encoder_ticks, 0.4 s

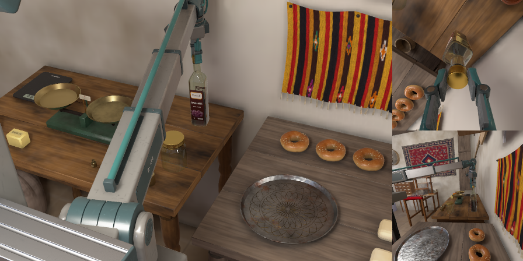R joints -15 97 235 241 0 -96 63, 950 235 289, 1 0 -100, 75 67 0, 31. Torso joints 715. Camera -529 -526 1202, 71 37 -60, 43 -90 -5
1881,3149,235,241,2045,950,2764,31,715

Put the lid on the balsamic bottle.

1881,3145,236,241,2050,953,2940,0,715
